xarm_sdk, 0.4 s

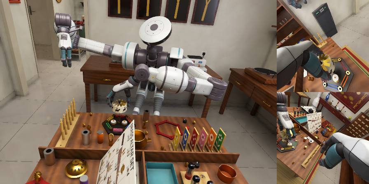R 642 -436 1135, 0 0 -100, 91 42 0, 24, tips 21 35 153, 30 80 155, 6 81 154. L 640 -110 921, 0 0 -100, -21 98 0, 87, tips 26 -7 156, 31 -115 158, 4 -113 155. Base. Camera 1547 155 1475, -88 -15 -44, -21 97 8
right.set_servo_cartesian([641.6, -436.0, 1134.8, -179.8, -0.2, 114.9])
right.set_gripper_position(174)
right.move_thumb(21.1, 35.3, 153.2)
right.move_index(30.3, 79.7, 154.6)
right.move_middle(6.2, 80.6, 154.0)
left.set_servo_cartesian([640.0, -109.8, 920.8, -179.9, 0.1, -168.1])
left.set_gripper_position(619)
left.move_thumb(25.8, -7.2, 156.1)
left.move_index(31.3, -115.4, 157.5)
left.move_middle(3.9, -113.2, 155.4)
base.move(0.0, 0.0, 0.0)

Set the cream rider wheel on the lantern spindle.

right.set_servo_cartesian([641.9, -435.8, 1134.5, -179.8, -0.2, 114.9])
right.move_thumb(21.8, 34.8, 152.9)
right.move_index(30.2, 79.5, 154.4)
right.move_middle(6.2, 80.7, 154.1)
left.set_servo_cartesian([640.1, -110.3, 912.1, -179.4, 0.0, -168.1])
left.set_gripper_position(513)
left.move_thumb(25.5, -15.6, 156.7)
left.move_index(31.2, -112.8, 158.4)
left.move_middle(4.9, -106.8, 154.9)
